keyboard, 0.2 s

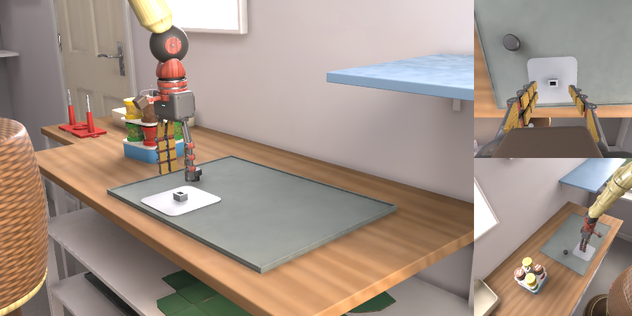R -147 372 1164, 0 100 1, 65 0 -76, 72. Base. Camera 1259, -1 29 96, 100 4 0

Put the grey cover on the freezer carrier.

> f26 w1 x25
